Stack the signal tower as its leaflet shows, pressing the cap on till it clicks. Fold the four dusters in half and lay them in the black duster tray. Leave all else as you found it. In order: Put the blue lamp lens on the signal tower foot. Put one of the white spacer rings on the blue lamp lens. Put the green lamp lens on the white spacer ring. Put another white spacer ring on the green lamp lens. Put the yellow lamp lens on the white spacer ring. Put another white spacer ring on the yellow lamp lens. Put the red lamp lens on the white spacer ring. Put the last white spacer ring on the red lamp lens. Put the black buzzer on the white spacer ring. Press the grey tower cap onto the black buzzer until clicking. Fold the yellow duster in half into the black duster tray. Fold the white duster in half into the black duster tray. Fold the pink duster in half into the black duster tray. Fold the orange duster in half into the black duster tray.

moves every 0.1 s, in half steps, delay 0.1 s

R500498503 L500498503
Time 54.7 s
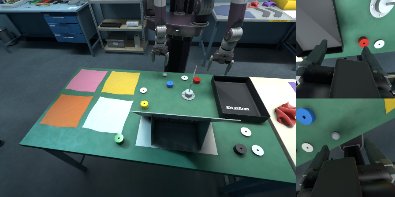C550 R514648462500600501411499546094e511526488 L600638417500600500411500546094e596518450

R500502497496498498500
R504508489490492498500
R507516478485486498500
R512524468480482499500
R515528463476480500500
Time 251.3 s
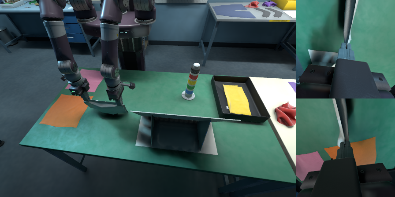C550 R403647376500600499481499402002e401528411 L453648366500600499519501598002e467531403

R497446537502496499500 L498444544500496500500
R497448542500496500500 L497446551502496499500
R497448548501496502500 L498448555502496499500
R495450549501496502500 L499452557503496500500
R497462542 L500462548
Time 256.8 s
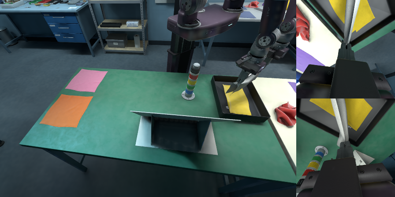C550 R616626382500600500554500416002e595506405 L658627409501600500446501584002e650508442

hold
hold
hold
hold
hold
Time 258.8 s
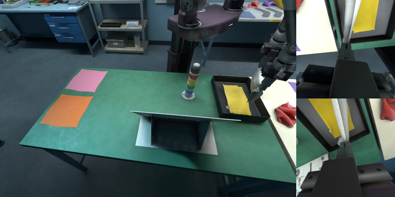C550 R639628369499600500591501458002e605519401 L661628415501600500409501542002e652507444

R535506491499472498500 L488506508500472500500
R533508492499474498500 L487508506500474500500
R529510496500478500500 L490510504498478501500
R524516497500482500500 L496516501498482501500
R517538498499490498500 L501538502500490500500
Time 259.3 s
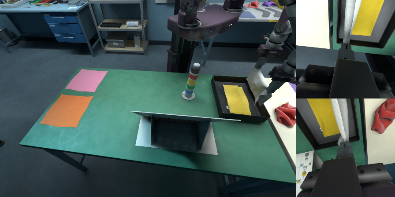C550 R649630367499600500598501481002e610526401 L658631416501600500402501518002e650509443

R508558501 L504558502
R503556500 L504556499
R503542500 L503540500
R501520502 L500518503
L497504503
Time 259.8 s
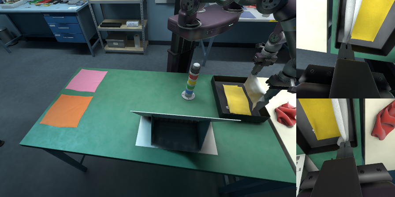C550 R652643366499600500599501485002e612538400 L659643416500600500401500514002e653519438

hold
L498498501
hold
L500498500500498500500
hold
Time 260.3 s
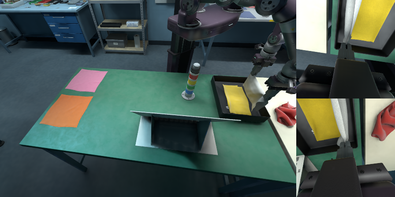C550 R652643366500600500599500485002e613539400 L659644416501600500401501514002e653520438

R499498498
hold
R498498501
hold
R498498501500498500500
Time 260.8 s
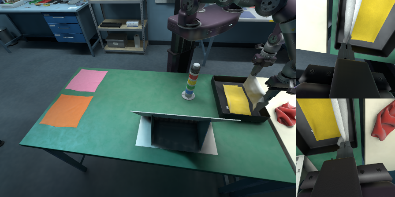C550 R652644366500600500599500485002e613539400 L659644416500600500401501514002e653520438

hold
hold
hold
hold
hold
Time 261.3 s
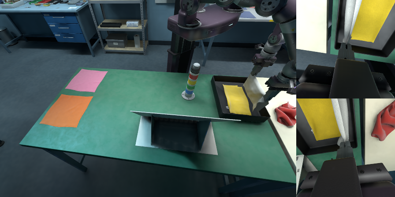C550 R652644366500600500599500486002e613539400 L659644416500600500401501514002e653520438

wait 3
R493506504 L493506504
R486514505 L487514503
R479520503 L480520504
R474524504 L474524504
R470526505 L471526504
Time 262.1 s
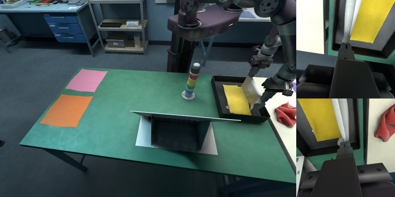C550 R649647366500600500599500486002e612540399 L656648416501600500401501513002e651522437

R467522505 L468526506
R468522506 L467522505
R468522506 L467522505
R468522506 L468522506
R470522505 L470524505
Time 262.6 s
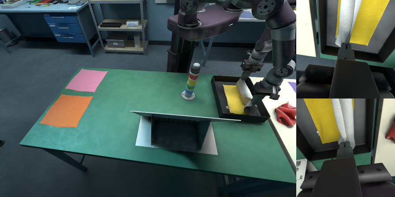C550 R640654368500600500599500486002e610541397 L648655417501600500401501513002e646528434

R470524505 L470524505
R470524505 L470524505
R470524505 L471524507
R470524505 L470524505
R470524505 L471526507
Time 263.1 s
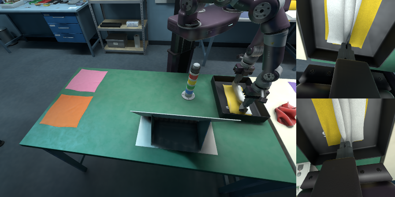C550 R632661369500600500599500486002e607544395 L640662418501600500401501513002e640535432

R470524505 L470524505
R471526507 L471524507
R471526507 L471526507
R471524507 L471526507
R473522505 L473524505
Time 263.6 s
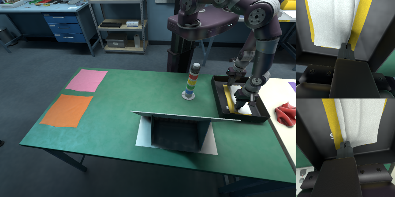C550 R625669370500600500599500486002e604548393 L632669419501600500401501513002e633542432

R477518504 L477518504
R484512503 L484514506
R493506504
hold
hold
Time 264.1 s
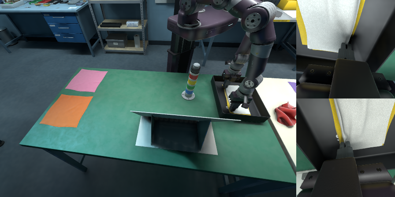C550 R620673370500600500599500486002e602551392 L628673420501600500401501514002e629546432

hold
hold
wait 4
R497498503500500500526 L497500503499500498526
R494498502 L493500504
R490498504 L490498504
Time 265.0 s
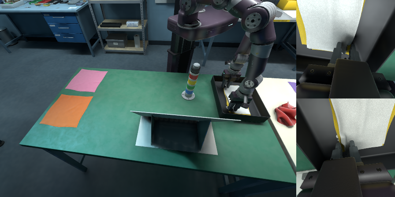C550 R620673370500600500599500486028e602551392 L628673420501600499401501514028e629547433

R488498505 L490498504
R488496505 L489496502
R489494502 L487494503
R489490502 L487490503
R487484503 L487486503
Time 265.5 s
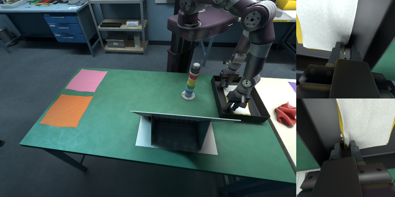C550 R617672371500600500599500486028e601550391 L625673420501600499401501514028e626546434

R487476503 L487478506
R490468504 L490468506
R493454504 L493454504
R497440503500500500507 L497442503501500502507
R504428502 L503430503
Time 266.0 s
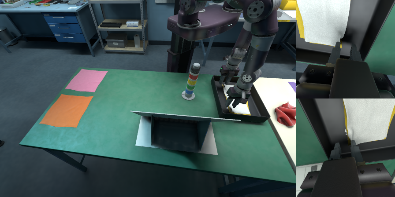C550 R615661371500600500599500486035e599538391 L622662421501600499401501514028e624536435

R508424501501500502505 L508424503500500500512
R510428502 L510428502
R510440502 L508442503
R504464502 L504468502
L503488500
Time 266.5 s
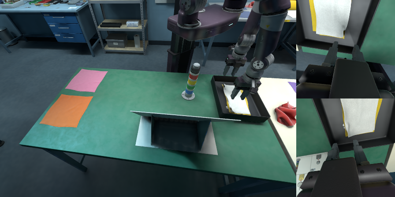C550 R617645371500600500599500486040e598526394 L624646421501600499401501514040e626522439

L501498502
hold
hold
hold
R501498504
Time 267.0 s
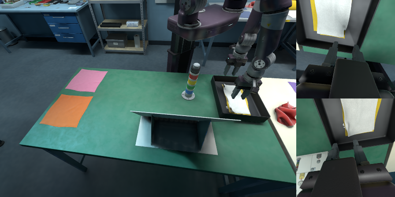C550 R616645371500600500599500486040e598524394 L624646421501600499401501514040e626520439

L501500502
hold
hold
hold
R500474503500500500510 L498474504500500500510
R498448504500502500500 L500448503
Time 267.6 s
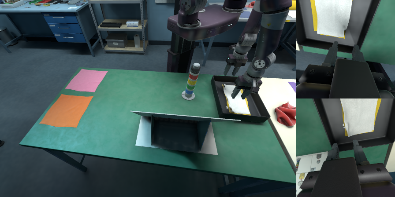C550 R617645371500600500599500486040e598525394 L624646420501600499401501514040e626521439

R495432504500504500500 L503432503500504500500
R490428504500510500500 L507428502500510500500
R481430503500520500500 L513432497500520500500
R470438505500530500500 L519440491502530499500
R461444504501534502500 L519444486502534499500
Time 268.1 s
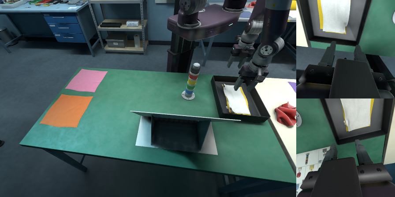C550 R614628371500600500598500478050e593510399 L626630420501600499402501521050e628507446

R457448503501534502500 L515446484502534499500
R457450503501534502500 L510448481500534500500
R454452503500534500500 L507452478500534500500
R450456504500536500500 L503456473502534499500
R450460504501534502500 L499460469502534499500
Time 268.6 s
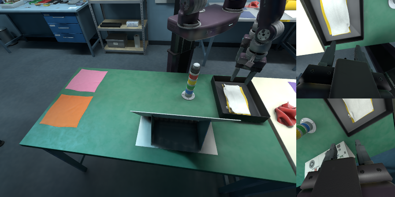C550 R604615372501600500586499448050e583498403 L630615415500600499414501551050e631498452

R449466502501534502500 L495466464500534500500
R446472502501534502500 L491472463500534500500
R443478502501534502500 L486478459500534500500
R445484500501534502500 L484484458499532498500
R456490501500528503500 L487490466499524498500
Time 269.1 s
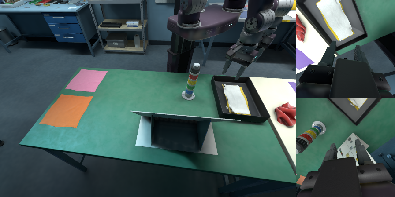C550 R590606372501600500565500424050e573490407 L628607405500600500435500576050e630496450

R470496502500518503500 L489494478500518500500
R486498502500508500500 L495496488
hold
hold
R500496503498500501500
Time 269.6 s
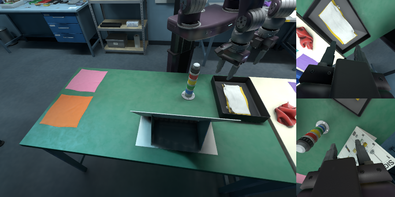C550 R583605372501600500553500415050e569489407 L625606398501600500447500585050e629498447

hold
hold
L500500503
B498497498
B495493495
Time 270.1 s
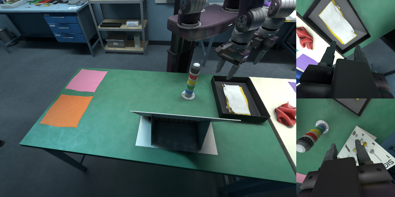C550 R582605372500600500553500415050e569489407 L625606399501600500447501585050e629498447

B492487492
B489482488
R494500502 B485477485
R496500501 B481472482
B478467478
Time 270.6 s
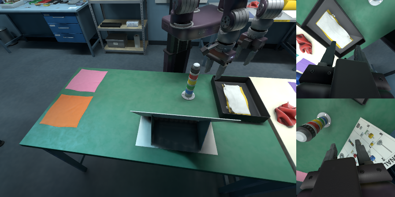C550 R567605372500600500549500413050e557489408 L611606397501600500450501587050e618498446

B476462475
B473458473
B470455470
B468452467
B466449465
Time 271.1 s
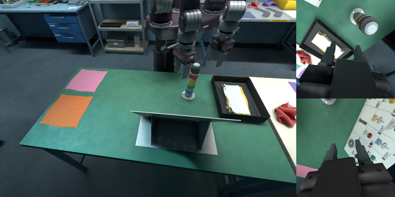C550 R529605376500600500540500408050e524489413 L575606396501600500459500591050e589498444

B463446464
B462443463
B461442461
B460441460
B459440460
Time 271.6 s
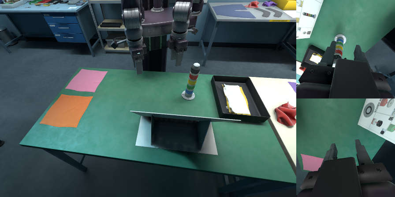C550 R476605388500600500527500404050e479489424 L525606401501600500473501596050e547498447

B459439460
B459439459
B459440460
B460442461
B461443462
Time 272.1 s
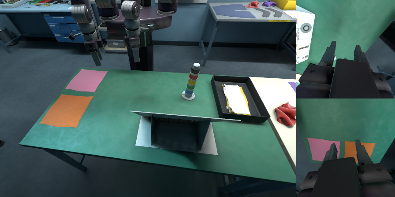C550 R423605409500600500512500401050e430489444 L473606415501600500488501599050e502498456

B462444462
B464447464
B466449466
B469452468
B471456471
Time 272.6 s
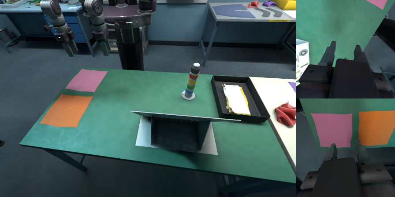C550 R375605436500600500497500400050e384489473 L425606435501600499502501600050e456498473

B473460474
B476464476
B480469479
B483473482
B486478486
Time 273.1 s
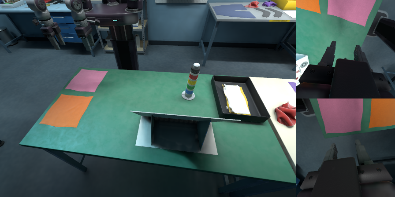C550 R351605454500600500489500401050e364489489 L401606449501600499510501599050e436498483

B489484489
B493489492
B496494496
hold
hold
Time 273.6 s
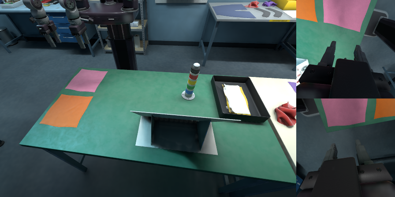C550 R342605462500600500486500401050e355489497 L392606455501600499514501599050e426498489

hold
L500498503
hold
hold
hold
